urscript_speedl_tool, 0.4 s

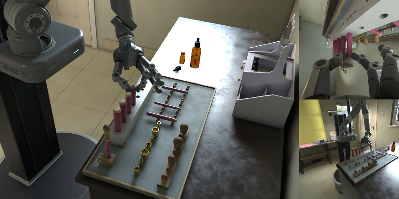R -33 733 946, 17 42 -89, 98 -1 18, 9, tips 0 -17 175, 30 94 176, 0 15 177, -30 94 177. Base. Camera 865, 2 64 77, 100 -3 0

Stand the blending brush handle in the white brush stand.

speedl(in_tool([0.000, 0.000, 0.000, 0.00, 0.00, 0.00]), a=5)
rq_move(234)
set_thumb([0.000, -0.068, 0.030])
set_index([0.000, 0.000, 0.000])
set_middle([0.000, 0.099, 0.054])
set_ring([0.000, 0.000, 0.000])
set_base([0.000, 0.000, 0.000])
